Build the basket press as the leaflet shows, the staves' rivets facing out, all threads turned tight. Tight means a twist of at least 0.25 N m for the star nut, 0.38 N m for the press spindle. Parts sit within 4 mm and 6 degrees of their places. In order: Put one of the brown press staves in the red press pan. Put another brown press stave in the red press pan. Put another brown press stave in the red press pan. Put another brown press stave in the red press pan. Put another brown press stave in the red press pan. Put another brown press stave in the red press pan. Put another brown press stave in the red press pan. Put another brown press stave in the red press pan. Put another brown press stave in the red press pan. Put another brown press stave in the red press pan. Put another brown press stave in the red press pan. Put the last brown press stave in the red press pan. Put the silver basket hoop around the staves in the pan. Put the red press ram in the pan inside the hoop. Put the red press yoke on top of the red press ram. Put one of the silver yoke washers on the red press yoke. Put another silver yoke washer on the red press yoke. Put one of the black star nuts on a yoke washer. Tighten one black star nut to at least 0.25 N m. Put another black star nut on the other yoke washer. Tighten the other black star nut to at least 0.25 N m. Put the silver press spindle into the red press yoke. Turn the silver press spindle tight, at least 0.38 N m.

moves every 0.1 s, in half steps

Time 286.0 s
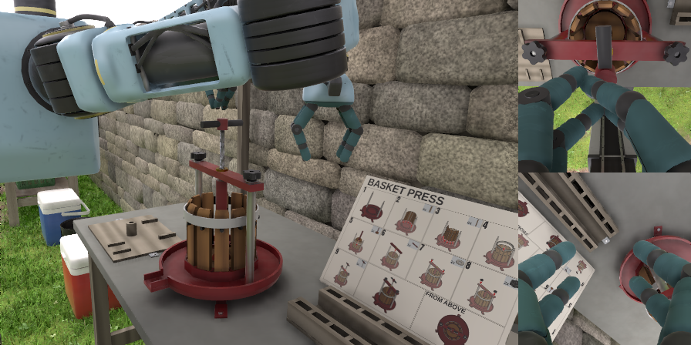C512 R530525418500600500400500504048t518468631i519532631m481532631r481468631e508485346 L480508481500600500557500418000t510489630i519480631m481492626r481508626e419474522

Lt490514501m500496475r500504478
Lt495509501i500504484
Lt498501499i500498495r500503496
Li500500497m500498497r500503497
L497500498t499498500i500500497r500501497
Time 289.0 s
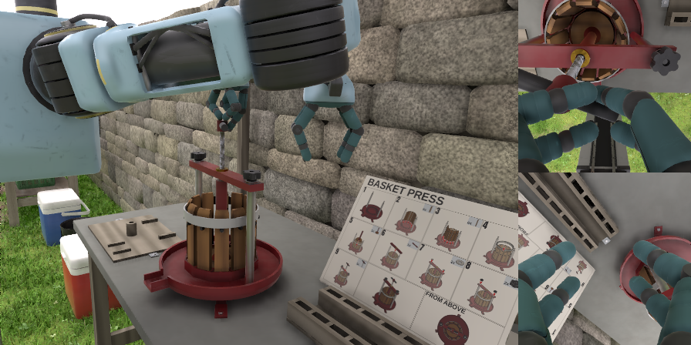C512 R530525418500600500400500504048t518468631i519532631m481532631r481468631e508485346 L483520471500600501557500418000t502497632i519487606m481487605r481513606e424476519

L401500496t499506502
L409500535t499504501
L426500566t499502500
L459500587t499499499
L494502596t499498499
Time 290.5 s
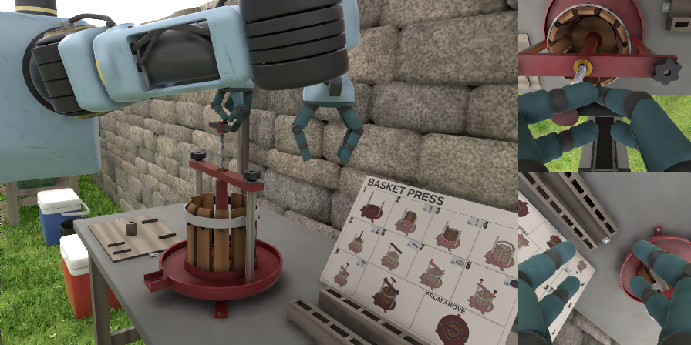C512 R530525418500600500400500504048t518468631i519532631m481532631r481468631e508485346 L486521474500600501557501418000t501497631i519487606m481487605r481513606e425477518

L411500463t499505501e462492531
L400500498t499504501
L408500537
L427500567
L460502586t499498499
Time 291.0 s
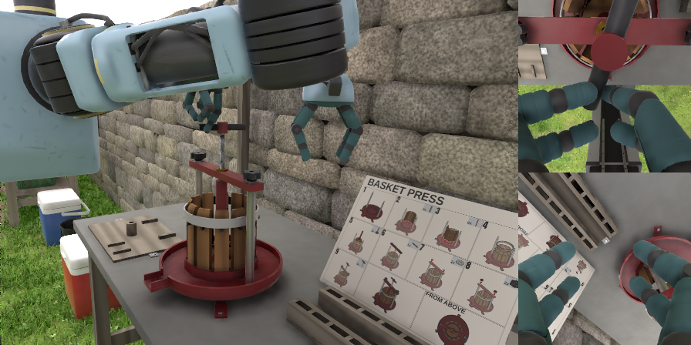C512 R530524418500600500400500504048t518468631i519532631m481532631r481468631e508485346 L470521477501600500557500418001t501504634i519487606m481487605r481513606e414477527

L495502594t500496498
L531502587t500495498
L558502572t500495498
L567502545t499496498
L562502521t499497499
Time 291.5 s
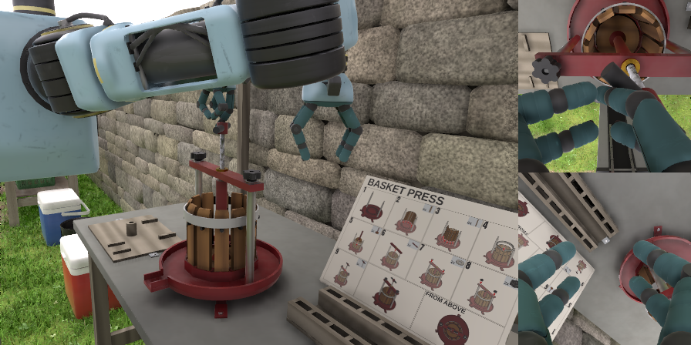C512 R530525418500600500400500504048t518468631i519532631m481532631r481468631e508485346 L478521491499600500557500418000t501498631i519487606m481487605r481513606e411479529

L540500507
L521500500
Lt499502500
hold
hold
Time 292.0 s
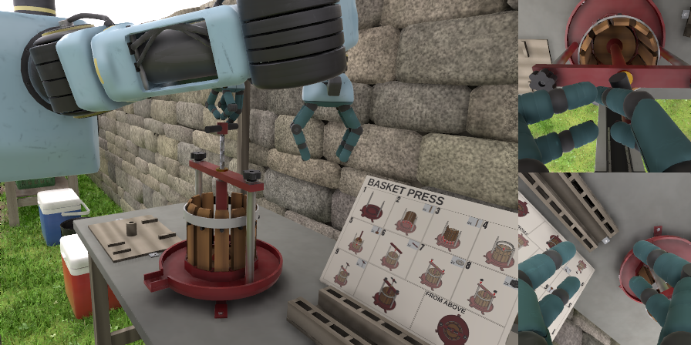C512 R530524418500600500400500504048t518468631i519532631m481532631r481468631e508485346 L482521492500600500557500418000t501497631i519487606m481487605r481513606e415479527

Lt499504501
L507500495
L520500489t499504502
L535500471t499504502
L546502448t499504501
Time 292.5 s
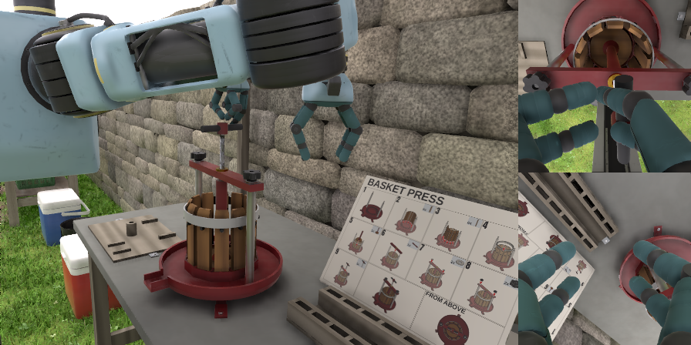C512 R530524418500600500400500504048t518468631i519532631m481532631r481468631e508485346 L485521489500600500557500418000t501499632i519487606m481487605r481513606e418479525

L538502425t500504501
L516502410
L485502409
L451500419
L424500443t499503501e480490514
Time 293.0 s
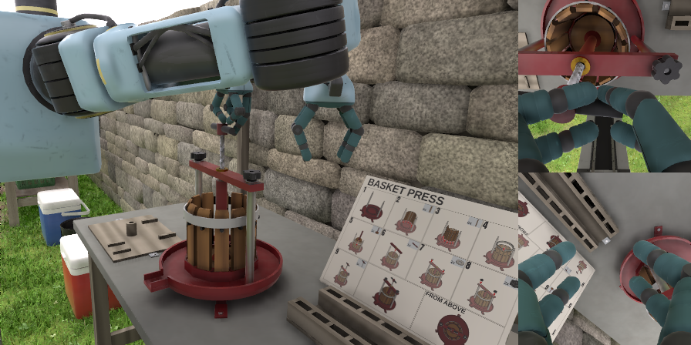C512 R530525418500600500400500504048t518468631i519532631m481532631r481468631e508485346 L485522473500600501557501418000t502501633i519487606m481487605r481513606e425478519

L406498472
L404498507
L412500542t499500499
L437500570
L466502589t499497498
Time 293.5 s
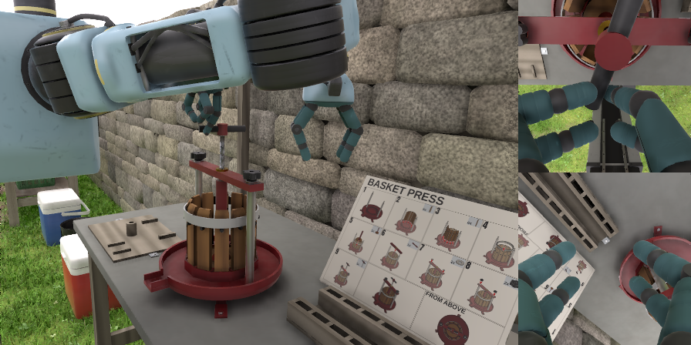C512 R530525418500600500400500504048t518468631i519532631m481532631r481468631e508485346 L469522478501600500557500418003t501506634i519487606m481487605r481513606e414478527

L500502592
L534502586
L563502563t499495498
L583502536t499495498
L590502500t499495498
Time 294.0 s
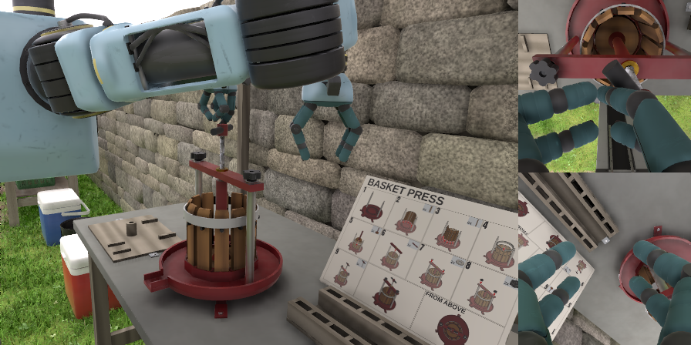C512 R530524418500600500400500504048t518468631i519532631m481532631r481468631e508485346 L479522491499600500557500418000t501499632i519487606m481487605r481513606e412480529

L586502466t499497498
L564502435t499499499
L535502414
L500500408t499502501
L465500411t499503501
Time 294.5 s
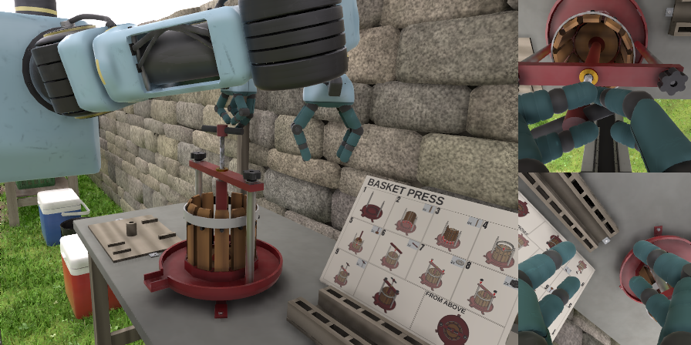C512 R530525418500600500400500504048t518468631i519532631m481532631r481468631e508485346 L488523478500600501557501418000t501494630i519487606m481487605r481513606e425479519

L436500431t499505502
L414500458t499506502e470492524
L405500492t499505502
L406500527t499503501
L425500559
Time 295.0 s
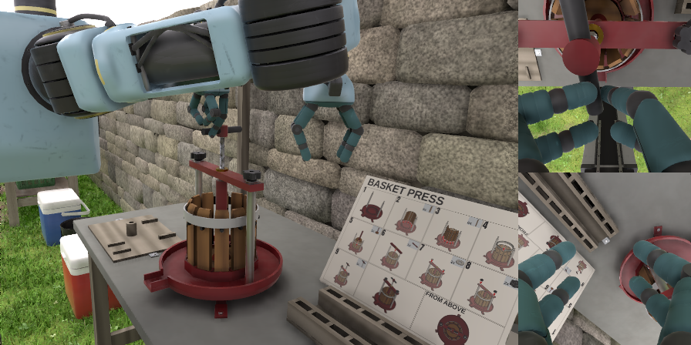C512 R530525418500600500400500504048t518468631i519532631m481532631r481468631e508485346 L473523473501600500557500418000t501504634i519487606m481487605r481513606e418478524

L451500582
L485502591
L520502590t499497499
L550502574t500496498
L575502550t500494497
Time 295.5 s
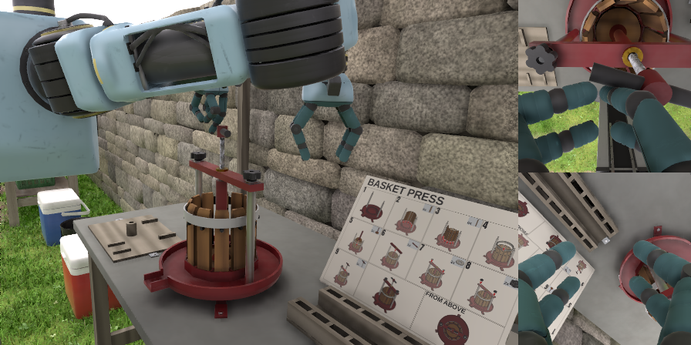C512 R530524418500600500400500504048t518468631i519532631m481532631r481468631e508485346 L474523489500600500557500418000t501502633i519487606m481487605r481513606e410480531

L587502517
L589502482t500497499
L575502457
L551502446
L526500446t499503501
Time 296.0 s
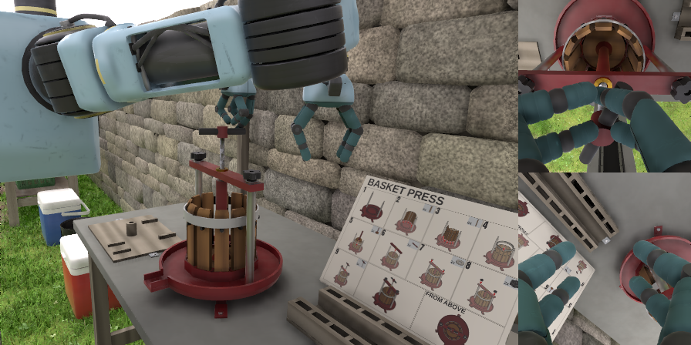C512 R530525418500600500400500504048t518468631i519532631m481532631r481468631e508485346 L489524485499600500557501418000t501495630i519487606m481487605r481513606e422480522

L509500448t499504501
L498500451t499505502
L491500456t499506502
L488498461t499506502
L484498468t499507502
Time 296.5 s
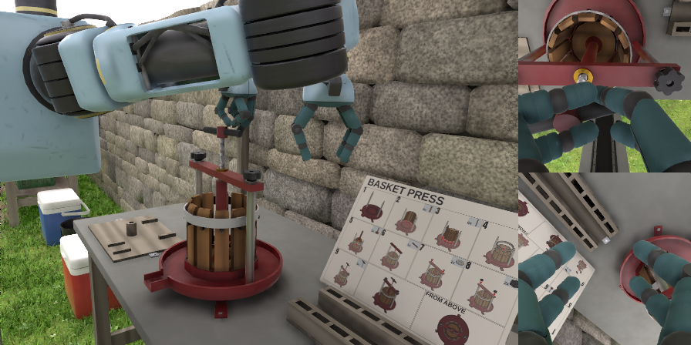C512 R530525419500600500400500504048t518468631i519532631m481532631r481468631e508485346 L489524477500600501558500418000t503495631i519487606m481487605r481513606e426480518

L481498469t498509503
L480498470
L482498476t497510503
L484498479t496511503
Lt494512502
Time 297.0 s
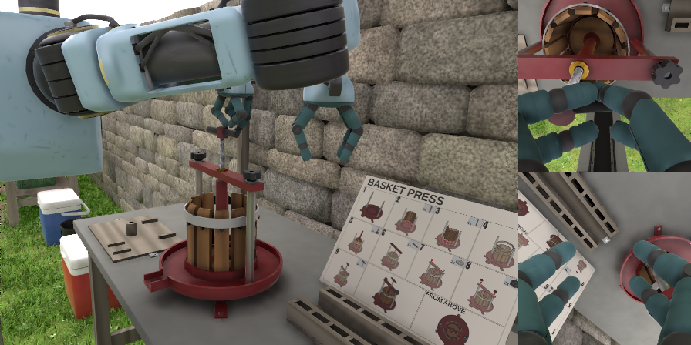C512 R530525419500600500400500504048t518468631i519532631m481532631r481468631e508485346 L488524474500600501558500418000t505494631i519487606m481487605r481513606e426479518

Lt493513502
Lt492514502
Lt492515502
Lt492515502
Lt493514501
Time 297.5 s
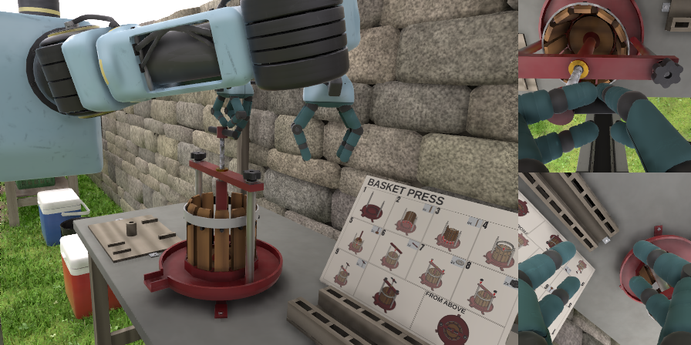C512 R530525419500600500400500504048t518468631i519532631m481532631r481468631e508485346 L487524474500600501558500418000t503500634i519487606m481487605r481513606e426479518

Lt494513500
Lt494512499
L493496489t494509498
L497496494t494507497
L500494500t494508497
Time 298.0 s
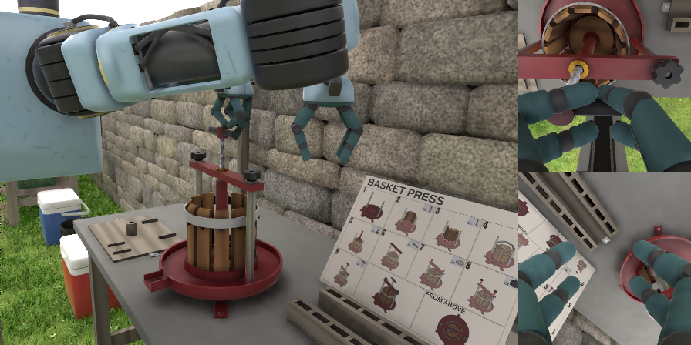C512 R530525419500600500400500504048t518468631i519532631m481532631r481468631e508485346 L488524474500600500558500418000t501501633i519487606m481487605r481513606e426479518

L504484509t494512498
L506470517t494510499
L494448522t494508499
L473432531t495502498
L442432554t498494499e448470535
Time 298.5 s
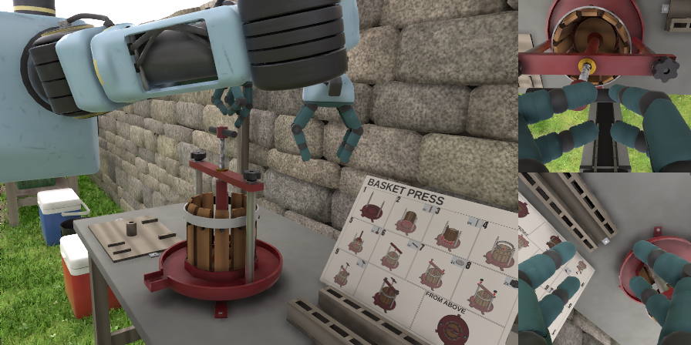C512 R530525418500600500400500504048t518468631i519532631m481532631r481468631e508485346 L486516478500600500557500418008t502511634i519487606m481487605r481513606e424477519

L414442578t499492499e414466554
L399462601t500493499e390474564
L394480614t500493498e380492565
L395492624
L397498628
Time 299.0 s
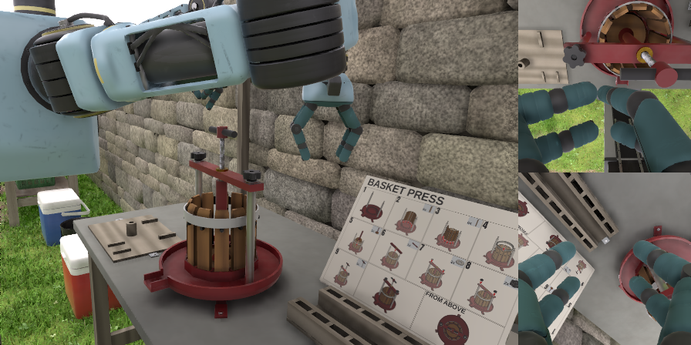C512 R530524418500600500400500504048t518468631i519532631m481532631r481468631e508485346 L467509499501600500557499418000t501501633i519487606m481487605r481513606e403473532

L401500630
L406500621
L421500598
L442500570
L465500542
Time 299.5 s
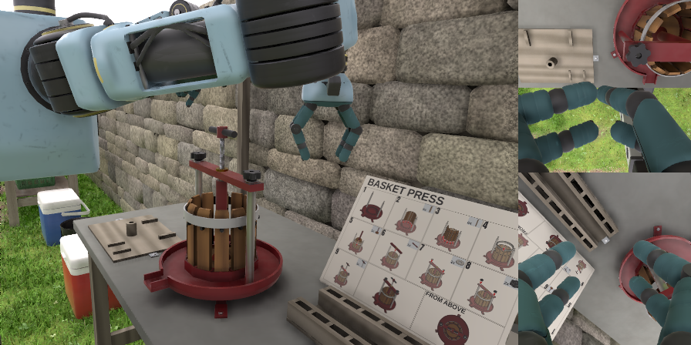C512 R530524418500600500400500504048t518468631i519532631m481532631r481468631e508485346 L452509520501600500557499418000t501500632i519487606m481487605r481513606e382479538

hold
hold
hold
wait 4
L499500497
hold
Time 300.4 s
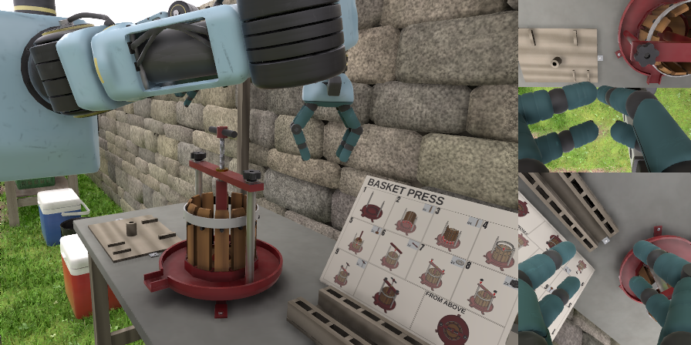C512 R530525418500600500400500504048t518468631i519532631m481532631r481468631e508485346 L451509522500600500557500418000t501500632i519487606m481487605r481513606e380480538

hold
hold
hold
hold
hold
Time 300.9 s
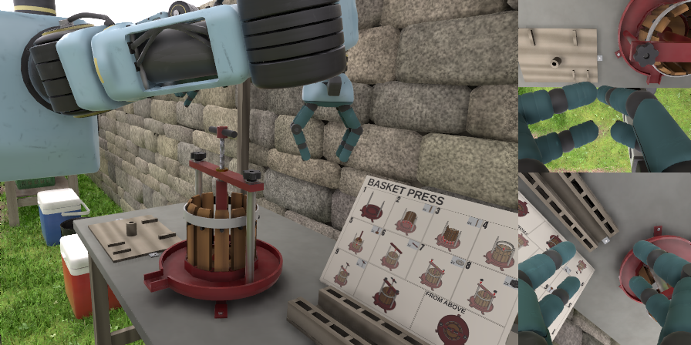C512 R530525418500600500400500504048t518468631i519532631m481532631r481468631e508485346 L451510522500600500557500418000t501500632i519487606m481487605r481513606e380480538

hold
hold
hold
hold
hold
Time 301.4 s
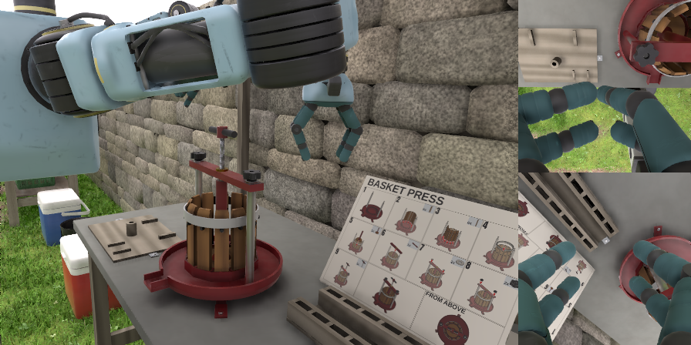C512 R530525418500600500400500504048t518468631i519532631m481532631r481468631e508485346 L451510522500600500557500418000t501500632i519487606m481487605r481513606e380480538

done
